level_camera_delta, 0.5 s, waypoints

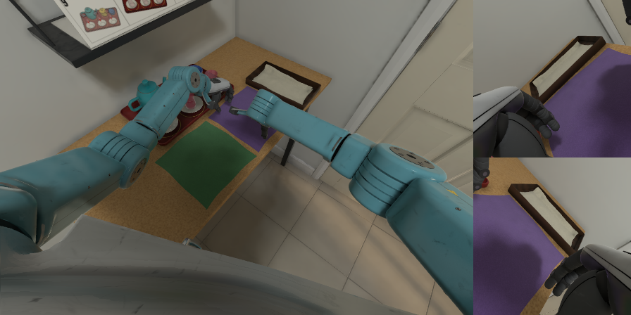R 110 539 446, 1 100 0, 54 -1 84, 39, tips 15 19 124, 21 74 125, 4 74 125. L -47 540 571, 8 99 11, -61 14 -78, 39, tips 15 -20 124, 21 -74 125, 4 -74 125. Base. Head 15 58. Camera 608, 0 85 53, 100 0 0

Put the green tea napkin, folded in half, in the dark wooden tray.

R501501501500500500501t500500500i500500500m500500500 L501501501500500500501t500500500i500500500m500500500 B458515500
